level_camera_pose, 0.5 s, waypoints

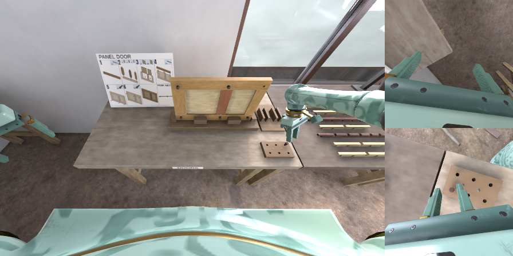R 473 529 314, 25 87 -43, -87 0 -50, 32. L -496 348 181, 0 100 0, -71 1 -71, 108. Base. Head 0 55. Camera 611, 0 82 57, 100 0 0
R618632329525587457413500450032 L376587295500600500429501429108 B500500500 E500500

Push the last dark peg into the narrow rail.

R618641327525587457413500451032
